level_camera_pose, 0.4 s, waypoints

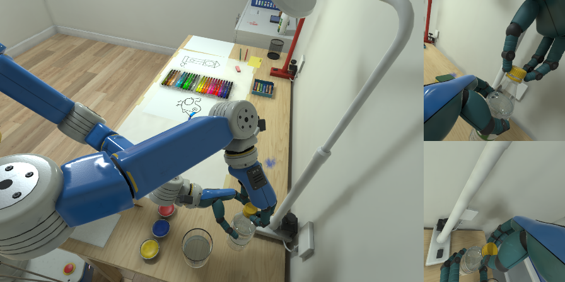R 126 478 229, 0 100 0, 52 0 -85, 24, tips 14 25 124, 24 64 125, 6 65 125. L 124 575 230, 62 43 -66, -73 0 -68, 53, tips 16 -13 124, 22 -80 125, 4 -81 125. Camera 1435, 6 74 67, 100 -7 0
R532620307500600500552500415024t500500500i500500500m500500500 L531644308562543434427500432053t500500500i500500500m500500500

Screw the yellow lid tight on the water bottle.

R531619307500600500552500415009t502511498i499494498m500494498 L531644307562542434427500432038t502466492i499522495m500513497
